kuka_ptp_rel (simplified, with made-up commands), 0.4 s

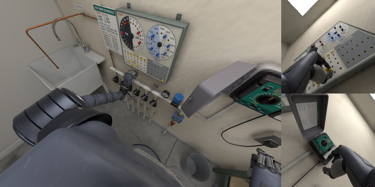R joints -49 29 11 133 43 24 -37, 384 -310 1084, 94 -13 -32, 35 31 88, 11, tips 15 28 125, 16 64 125, 6 44 75, -10 40 66, -21 39 60. L joints 3 46 -35 76 59 70 -12, 545 388 1009, 100 -2 0, 0 0 -100, 1, tips 15 -35 124, 16 -57 126, 7 -45 63, -10 -43 56, -22 -42 51. Torso joints 816. Base. Head 36 55. Camera 108 42 1517, 46 34 -82, 59 -81 0

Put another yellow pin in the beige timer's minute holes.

R: GRIP(10.5)
L: PTP_REL {A1 1.36, A2 -0.48, A3 -0.12, A4 -1.09, A5 -0.25, A6 -0.71, A7 0.52}
L: GRIP(0.0)
